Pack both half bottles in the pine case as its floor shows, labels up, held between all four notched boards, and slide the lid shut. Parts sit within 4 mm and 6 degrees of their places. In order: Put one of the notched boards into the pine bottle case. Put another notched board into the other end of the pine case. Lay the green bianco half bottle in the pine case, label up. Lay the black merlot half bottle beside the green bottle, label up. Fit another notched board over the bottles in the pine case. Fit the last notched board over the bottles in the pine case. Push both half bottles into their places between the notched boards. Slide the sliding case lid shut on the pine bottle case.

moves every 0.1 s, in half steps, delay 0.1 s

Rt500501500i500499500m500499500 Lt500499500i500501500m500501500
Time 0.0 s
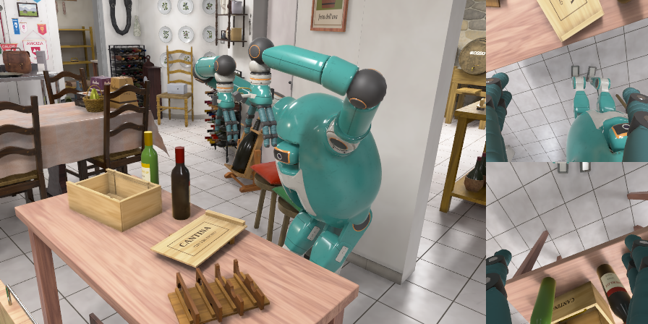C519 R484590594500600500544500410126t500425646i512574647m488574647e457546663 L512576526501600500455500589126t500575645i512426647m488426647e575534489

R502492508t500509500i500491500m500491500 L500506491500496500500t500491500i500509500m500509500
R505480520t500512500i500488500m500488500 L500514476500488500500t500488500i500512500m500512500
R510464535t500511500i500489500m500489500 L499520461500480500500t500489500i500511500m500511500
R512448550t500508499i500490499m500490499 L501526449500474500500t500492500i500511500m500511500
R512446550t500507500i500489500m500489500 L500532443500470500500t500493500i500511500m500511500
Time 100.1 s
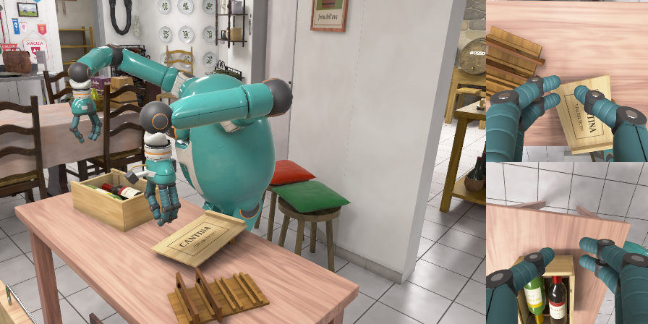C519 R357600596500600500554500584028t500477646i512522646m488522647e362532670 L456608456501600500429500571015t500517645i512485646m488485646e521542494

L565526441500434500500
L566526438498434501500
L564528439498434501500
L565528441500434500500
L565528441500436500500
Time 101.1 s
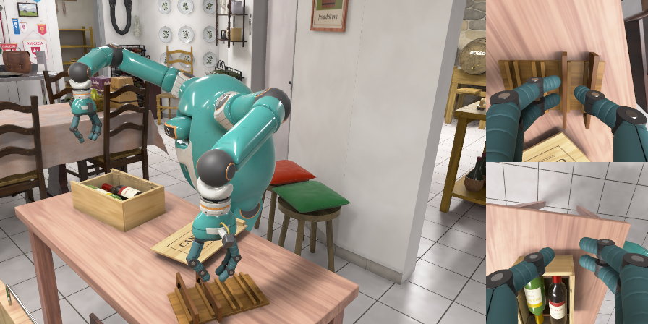C519 R357600595500600500554500584028t500477646i512522646m488522647e362532670 L491625425500600500409500459015t500517645i512485646m488485646e519548491

hold
hold
hold
L498508505
L495520513
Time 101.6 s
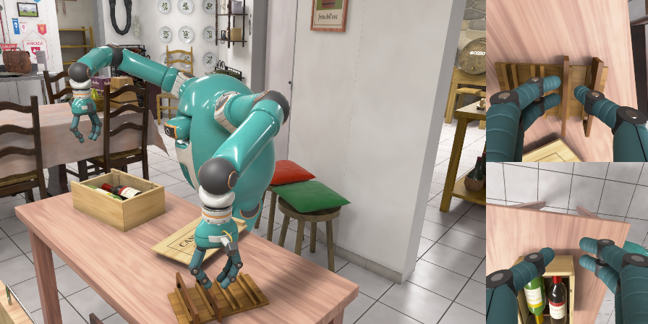C519 R357600596500600500554500584028t500477646i512522646m488522647e362532670 L492628424500600500410500457015t500517645i512485646m488485646e519549491

L493530519499500498500
L492536521
L492538517
L495534509
L497530504
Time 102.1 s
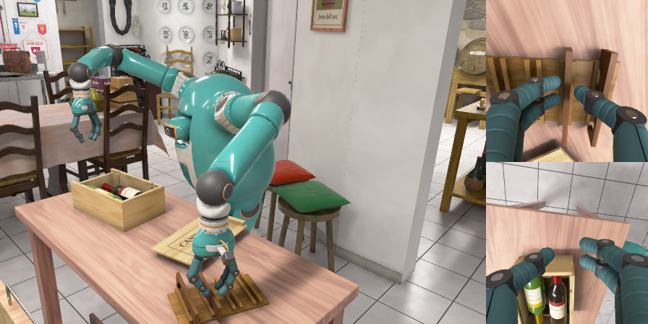C519 R357600596500600500554500584028t500477646i512522646m488522647e362532670 L490636429501600500410500457015t500517645i512485646m488485646e520549491

L500524500
L500514500
L500504500
hold
Lt500497500i500504500m500503500
Lt500496500i500505500m500504500
Lm500504500
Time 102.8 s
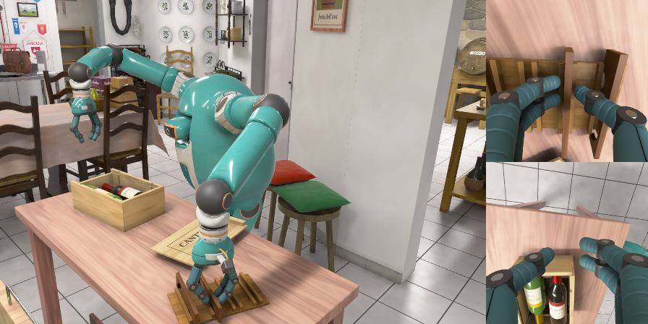C519 R357600596500600500554500584028t500477646i512522646m488522647e362532670 L490641429500600500410500457014t500516645i512485646m488485646e519551490

Lt500496500i500505500m500504500
Lt500496500i500505500m500504500
Lt500498500i500505500m500504500
Li500502499m500501499
Lt500495497i500504497m500504498
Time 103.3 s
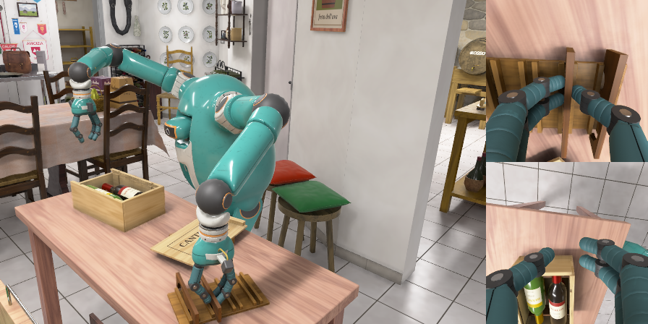C519 R357600596500600500554500584028t500477646i512522646m488522647e362532670 L490641429500600500410500457005t500513646i512491647m488490647e519551491

Lt500490495i500507496m500506497
Lt500489495i500508496m500507497
Li500508497
Lt500491496m500507497
hold
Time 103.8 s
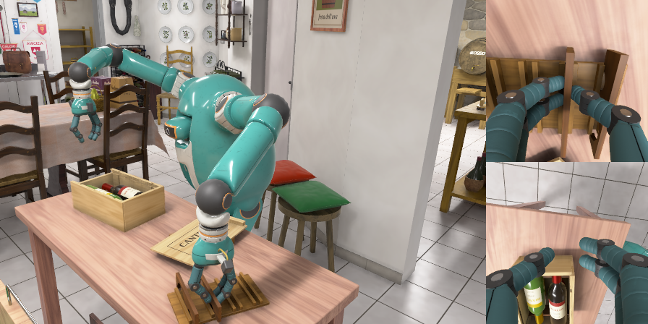C519 R357600596500600500554500584028t500477646i512522646m488522647e362532670 L490641429500600500410500457003t500511645i512491646m488490646e519551491

hold
L500484500
L498464501
L493442510500502500500
L483430521500506500500
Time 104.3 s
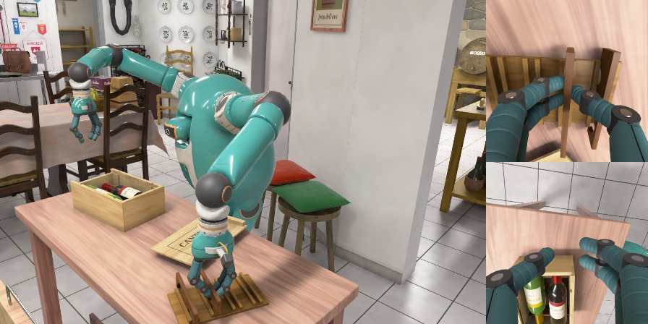C519 R357600595500600500554500584028t500477646i512522646m488522647e362532670 L489636429500600500409500458003t500511645i512491646m488491646e520549491

L465428543502514499500
L447432562501524497500
L439436573501526497500
L436438576503526496500
L431448579504528498500e510494507
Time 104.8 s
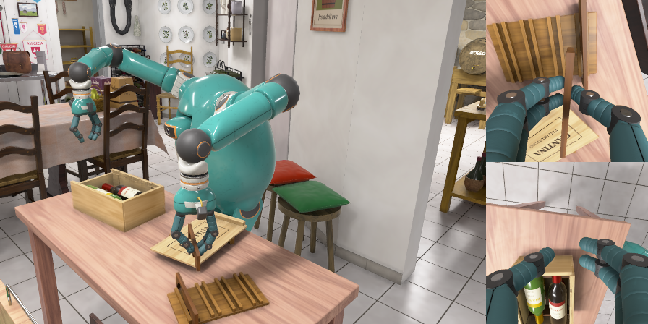C519 R357600596500600500554500584028t500477646i512522646m488522647e362532670 L477617444502600500403502474003t500511645i512491646m488491646e525539497

L430460581504528498500
L424474584504528498500
L425490586504528498500
L422496589504528498500
L422498589504526498500
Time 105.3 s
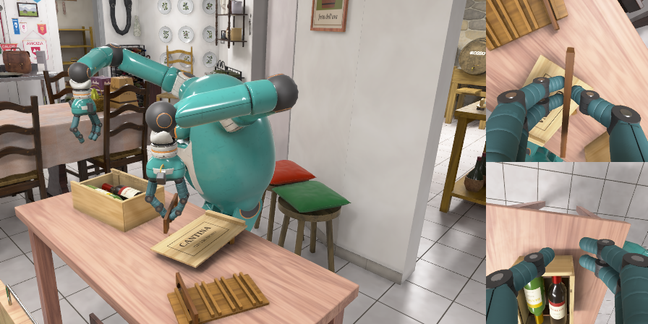C519 R357600595500600500554500584028t500477646i512522646m488522647e362532670 L457609467504600501400504501003t500511645i512491646m488491646e524539496

R500500500 L422498587504526500500
L423498586504526500500
L423498586502526499500
L422500587502526499500e424528474
L422500587504528498500
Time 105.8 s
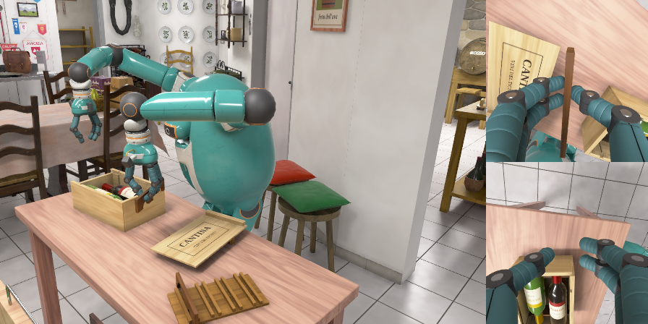C519 R357600595500600500554500584028t500477646i512522646m488522647e362532670 L436609491505600503403504525003t500511645i512491646m488491646e510547489

L422498589504528498500
L424498588504526500500
L423498586504526500500
L429502579502524499500
L439510568502520499500
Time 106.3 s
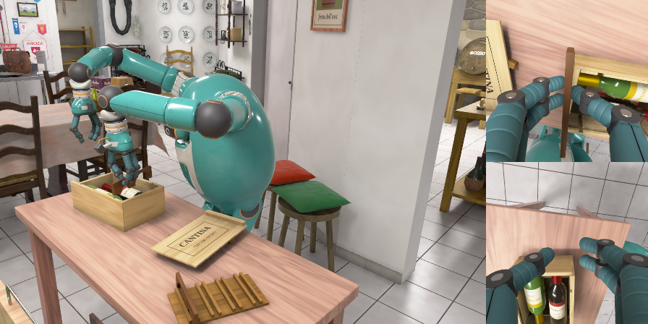C519 R357600595500600500554500584028t500477646i512522646m488522647e362532670 L415608515507600504413504549003t500511645i512491646m488491646e484555485

L460520543503512501500
L482528519503506501500
L498520505
L502508499
hold
